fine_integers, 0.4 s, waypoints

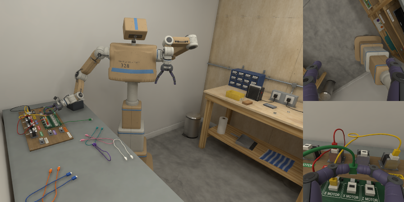R 339 -677 92, 61 -75 -27, -77 -64 3, 10, tips 0 -14 129, 0 13 130. L 314 262 377, 0 0 -100, 0 -100 0, 126, tips 0 75 146, 0 -74 147. Base. Camera 1753 66 814, -92 6 -38, 4 100 6
33863,-67689,9195,19584,-8940,14571,1043,0,-1416,12925,0,1287,13002,31375,26242,37725,31412,26,-24,12610,0,7456,14602,0,-7402,14656,0,0,0

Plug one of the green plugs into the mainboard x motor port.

33622,-67709,6828,19429,-9217,14557,0,0,-768,12626,0,136,12404,31373,26242,37720,31418,22,-27,12610,0,7456,14602,0,-7402,14657,-3,1,0
